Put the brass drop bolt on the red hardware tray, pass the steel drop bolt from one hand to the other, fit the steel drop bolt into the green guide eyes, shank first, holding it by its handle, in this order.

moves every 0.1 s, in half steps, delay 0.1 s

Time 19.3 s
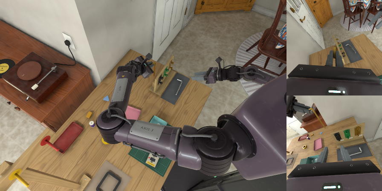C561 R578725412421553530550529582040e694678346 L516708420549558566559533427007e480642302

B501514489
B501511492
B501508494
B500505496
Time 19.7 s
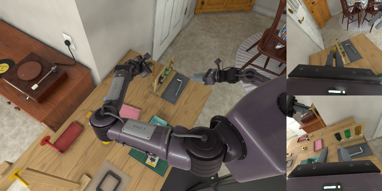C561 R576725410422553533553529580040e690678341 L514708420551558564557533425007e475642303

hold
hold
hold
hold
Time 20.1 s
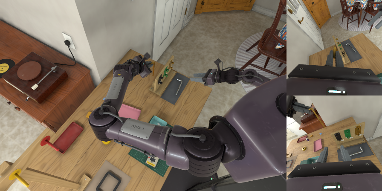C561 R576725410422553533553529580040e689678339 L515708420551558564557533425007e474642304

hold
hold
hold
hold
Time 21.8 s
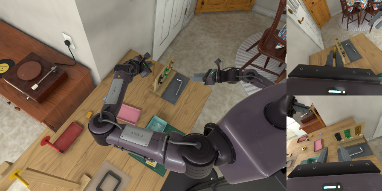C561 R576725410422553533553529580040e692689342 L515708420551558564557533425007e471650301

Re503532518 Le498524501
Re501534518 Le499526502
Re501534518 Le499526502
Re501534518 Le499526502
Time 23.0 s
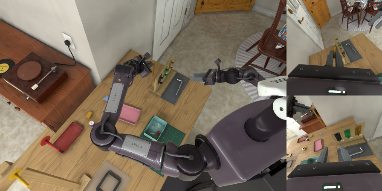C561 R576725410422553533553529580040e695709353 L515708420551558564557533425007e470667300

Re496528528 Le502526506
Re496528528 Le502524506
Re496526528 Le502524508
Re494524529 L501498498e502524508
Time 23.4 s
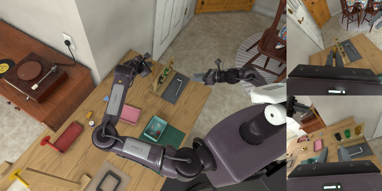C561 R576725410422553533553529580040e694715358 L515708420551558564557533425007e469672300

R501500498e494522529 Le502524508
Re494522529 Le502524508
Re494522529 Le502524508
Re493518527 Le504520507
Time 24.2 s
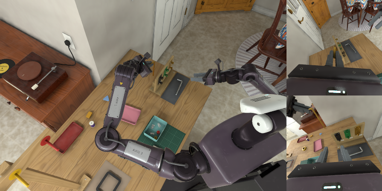C561 R576725410422553533553529580040e693723368 L515708420551558564557533425007e470681301

hold
R501502498e496506507 Le502506506
hold
hold
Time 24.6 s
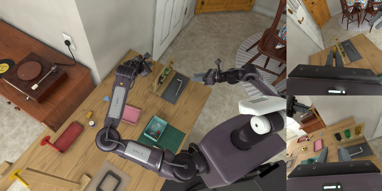C561 R576725410422553533553529580040e693724369 L515708420551558564557533425007e470682302

hold
hold
L487506491503492503500
L469514486505482511500
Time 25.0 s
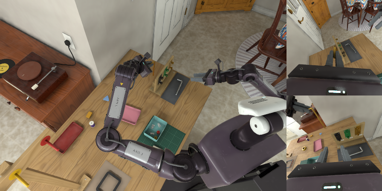C561 R576725410422553533553529580040e693725370 L515708420551558564557533425007e470683302

L443526477507470519500
L424534468510460526500
L411542459507454531500
L406544456504454534500
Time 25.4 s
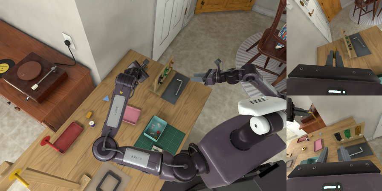C561 R576726410422553533553529580040e693725369 L503714416528559575566545440007e467685291

L404546455500454535500
L403544453496456537500
L405546450490460536500
L407544450485462534500
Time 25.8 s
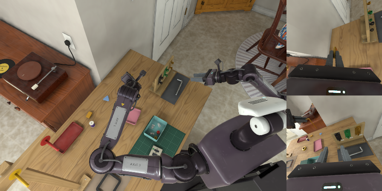C561 R576725410422553533553529580040e693725370 L482724406485561578568564464007e466687282

L408546447482464530500e503496512
L408546447479466529500e502494520
R501498498 L408544447476468526500
L412544446473472522500
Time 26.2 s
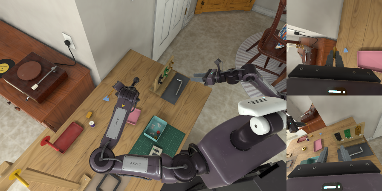C561 R576726410422553533553529580040e693725370 L462734396451562561560575472007e466686283

L414546446471476521500
L413546444468478518500
L416544445467480516500
L416544445467484514500
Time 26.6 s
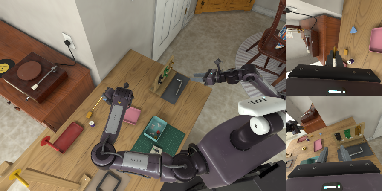C561 R576725410422553533553529580040e693725370 L442744384432564536554577466007e467688288

L418546445465488510500
L418544447466490506500
L419544448466494504500
L421542448468498503500
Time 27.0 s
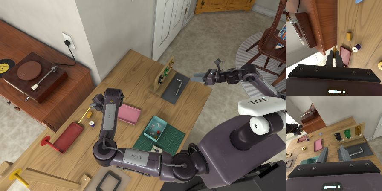C561 R576725410422553533553529580040e693725370 L423754373424564512552571452007e467690292

L421542448467502501500
L421542450466506499500
L422544452466510499500
L424544453468512497500
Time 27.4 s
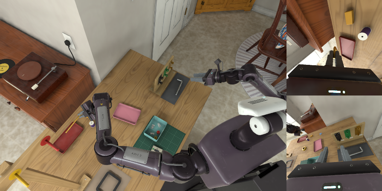C561 R576725410422553533553529580040e693725370 L405765362424565496551556435007e468692294

L437544462474512497500
L454542471480512497500
L477534484487508499500
L492524494
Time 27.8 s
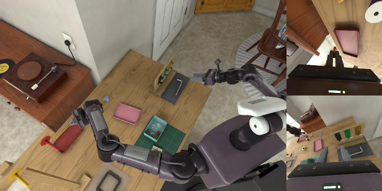C561 R576725410422553533553529580040e693725370 L390775353425565489546540421007e469695297

L499510498
L503500497500502500500
L504498499
hold
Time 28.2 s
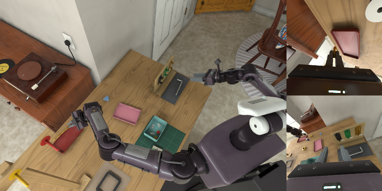C561 R576725410422553533553529580040e693725370 L389778353424565489544538419007e469697298

hold
L503506497
L504516493
L503530489
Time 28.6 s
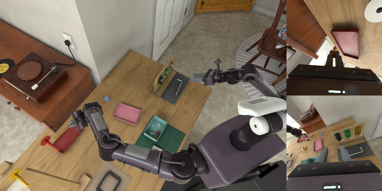C561 R576725410422553533553529580040e693725370 L389779352425565490544538419007e469697298

L503538489500498500500
L504538491
L504532493
L503520495501500502500
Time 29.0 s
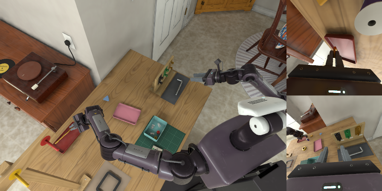C561 R576725410422553533553529580040e693725370 L389787351425565489545538419007e470701300

L501510498501500502510
L501502498500500500507
hold
hold
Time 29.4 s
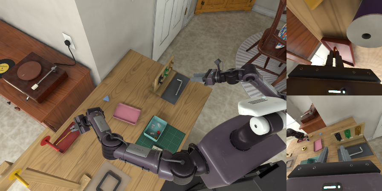C561 R576725410422553533553529580040e693725370 L389791350424564489545538419007e471703301

hold
hold
hold
hold
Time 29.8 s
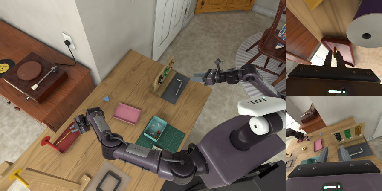C561 R576725410422553533553529580040e693725370 L389791350425565489545538419014e471703301

hold
hold
hold
L504496499
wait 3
L504494499
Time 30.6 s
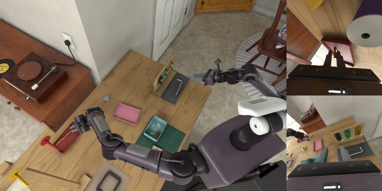C561 R576725410422553533553529580040e693725370 L389791350425565489545538419014e471703301

L508490500500500500522
L519474501
L530460502
L543444506504500501500
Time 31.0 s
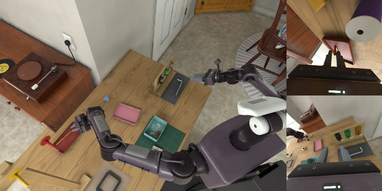C561 R576725410422553533553529580040e693725370 L392787351425565489545538419020e470701299

L559438508509502502500
L576444511517504501500e487466454
L590456516525506501500
L599468519529506500500
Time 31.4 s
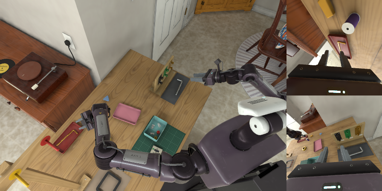C561 R576725410422553533553529580040e693725370 L406775353424565497542547423036e467694290

R502500499498500501500 L604476522531506499500
R504498499492504502500 L607486525532508497500
R504496499483510507500 L608494527533508493500
R506494498468516511500 L608498529533508491500
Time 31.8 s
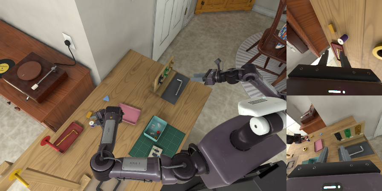C561 R576725410422553533554533577040e693725370 L429771358425564517539563433036e466692279

R508492498454522515500 L607500532532508489500
R510490499447526517500 L608500536532508487500
R510488499443528518500 L608500536531508485500
R510490499440530517500e502490506 L607500538530508481500e499502513
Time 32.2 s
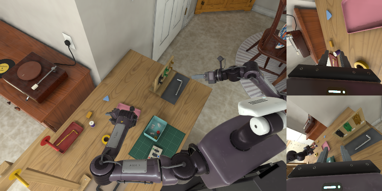C561 R578724410421554527560563550040e692725371 L452771366433564537542574448036e466693276

R510490497440530515500e510478505 L605500541527508480500
R510488497442530515500e504484507 L608500542527510480500
R510488499442530515500e506484505 L607502540524510476500
R508490498441530513500e510476505 L604498545524510474500
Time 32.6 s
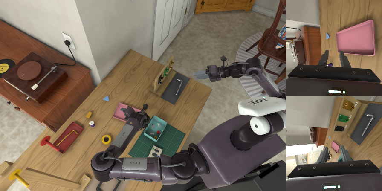C561 R579721410419555521557582503040e692723371 L476771375446564554551577461036e466694279

R510490497441530511500e506478507 L604498549523508472500
R510490497440530509500e510472507 L604500549521508471500
R510490499440532509500e508474506 L604500551518510470500
R510490497440532507500e508474506 L604500551516510468500
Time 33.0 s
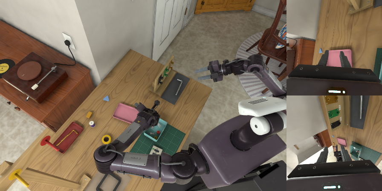C561 R581719410419557514545576454040e695717372 L498771386463564568565570470036e467697287

R510488497440530507500e509474504 L600498552514510469500
R510488497441532504500 L599500555511510468500
R510490497440532503500e500482508 L597504555509508466500
R508490498440532503500e504476507 L597508555507508467500
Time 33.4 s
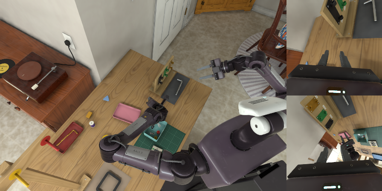C561 R583717410419558507526547416040e696713373 L521772398483564575578555471036e470701298

R510490497440532501500e500482508 L596510558505510465500
R509488495440532501500e504478505 L594514558501510466500
R507488496442532500500e498482509 L590514561499510467500
R510490497441534498500e500484506 L590516561498508465500
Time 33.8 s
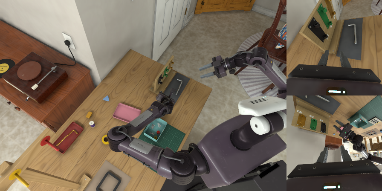C561 R585715410419559500503504400040e697708374 L542775411505564577588534466036e476708310

R510490497441534496500e498482509 L589514562496508466500
R509490495442532494500e498480509 L584514561493508469500
R509488495442532494500e496482509 L577518559492508471500
R509488495444532493500e498482507 L562526551493508477500
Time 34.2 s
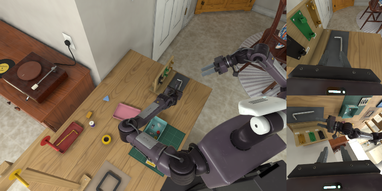C561 R587713410421560494477461411040e698703375 L561778425525563574591510460036e487715322

R507490496450530493500e495488510 L545532539496506485500
R505492494463522494500e495496506 L522528525498502492500
R503494495476514496500e497494505 L507522510
R501498496489508497500
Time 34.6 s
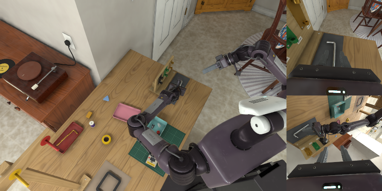C561 R589712410422561489459436435040e698700376 L570784434533562571590500457036e497719330

L498502499
R499498496
hold
hold
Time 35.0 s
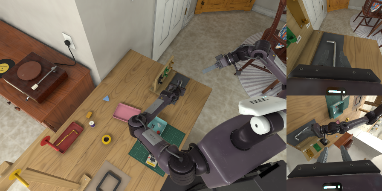C561 R588711410422561489457435438040e698699376 L570785434533562571590500457036e498720330

hold
L497498497
R500498494
hold
hold
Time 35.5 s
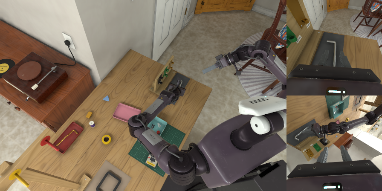C561 R589711410422561489457435437040e698699376 L570785434533563571590500457036e497720330

hold
L501504502500500500492
L504510505
L509520510
L512528513500498500500
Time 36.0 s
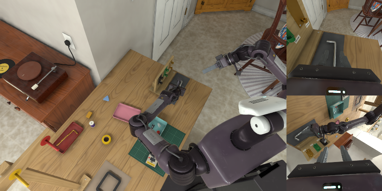C561 R589711410422561489457435437040e698699376 L571787435533563571590500457036e499720330

L512530511
L509526508
L504518505
L500510500
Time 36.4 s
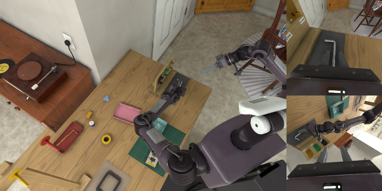C561 R589711410422561489457435437040e698699376 L573794438533563571591500458028e504723333

hold
hold
L499498498500498500472
hold
hold
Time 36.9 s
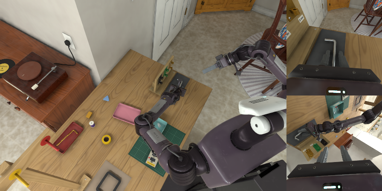C561 R589711410422561489457435437040e698699376 L573795438532563571591500458028e505724333

hold
hold
hold
hold
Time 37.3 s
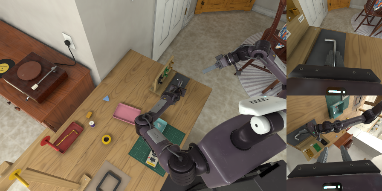C561 R589711410422561489457435437040e698699376 L573795438532563571591500459009e505724333

hold
R497500497 L499488496
R493504496 L499474496502502499500
R488506495 L495454491503506503500
R485508492 L490440480504512507500
R481512491 L480426468508520514500
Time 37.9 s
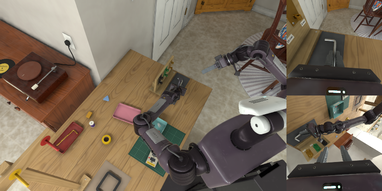C561 R587712410422561489458435437040e697700377 L573790437533563571590502457009e502722333

R477516492 L475422455512530521500
R473518493501500502500 L472422446516536527500
R471522492 L468422440517540529500
R468522490 L468422439518542528500
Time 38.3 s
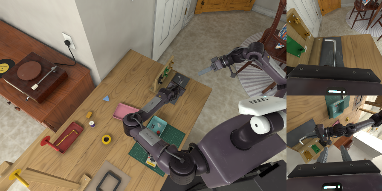C561 R582716409422561489458434437040e694703379 L568773429538562569578519441009e490710328

R469520492500500500500 L468420439518542528500
R471520494 L468422439518542528500
R473518493 L466420441520542527500
R479516493 L468420439522540525500
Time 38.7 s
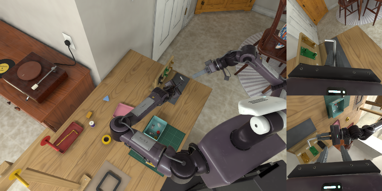C561 R576721408421561488458434437040e690708382 L560757416545561565550543425009e478696317

R484512494 L468422439522540525500
R486510494 L469426442522540525500
R488508495 L472434448521536521500
R493504496 L478450460515526515500
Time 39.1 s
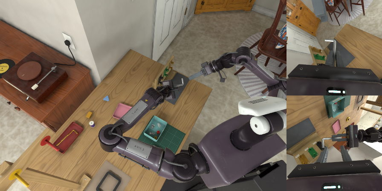C561 R571724407421561488458434437040e687710384 L553740403552560560517562423009e470686303

R497502497 L487466475509516510500
L495482489506508505500
L499494496
hold
